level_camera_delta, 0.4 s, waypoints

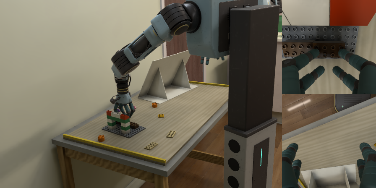R 373 417 1736, 0 100 0, -80 0 -60, 112, tips 19 -66 131, 19 66 131, -19 66 131, -19 -66 131. L -129 648 1548, -1 100 -1, -77 0 64, 35, tips 19 25 131, 19 -26 131, -19 -16 129, -19 15 128. Base. Camera 1465, -2 32 95, 100 7 0

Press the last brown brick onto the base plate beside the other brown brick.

R501500500 L501514499500500500485t500494499i500510498m500501500r500501500 B500500500
